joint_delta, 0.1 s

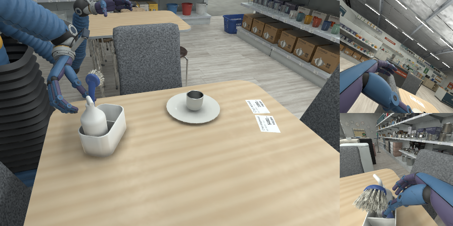R joints -7 130 2 136 -103 97 26, 505 -572 910, 46 -47 -75, -71 -70 1, 55, tips 15 8 144, 23 80 142, 6 75 142, -11 75 137. L joints 40 14 -19 134 20 -61 90, 674 11 1042, 40 -91 -10, -90 -38 -23, 116, tips 15 27 139, 23 -111 142, 6 -111 142, -11 -111 137. Torso joints 213. Camera 601 -1165 1282, 22 77 -60, 96 -27 1

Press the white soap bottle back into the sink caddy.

R496506516515529513525498t500499500i500495500m500500500r500501500
